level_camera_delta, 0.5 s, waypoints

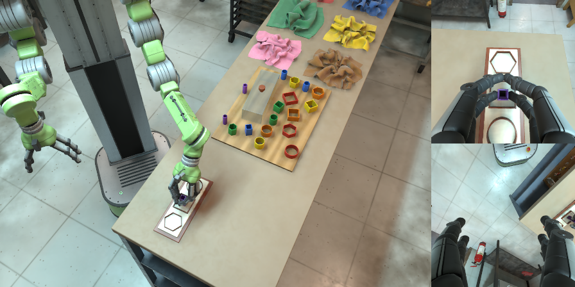R -530 964 624, 4 99 -11, 98 -1 22, 126, tips 18 -74 147, 18 74 147, -18 74 147, -18 -74 147. L -146 1168 584, -25 83 -50, -89 1 45, 0, tips 18 7 146, 18 -6 146, -18 -16 147, -18 16 147. Base. Camera 1237, -2 82 58, 100 2 0

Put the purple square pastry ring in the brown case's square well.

R500500500 L500503501500500500525t500514501i500486501m500495500r500505500 B500500500
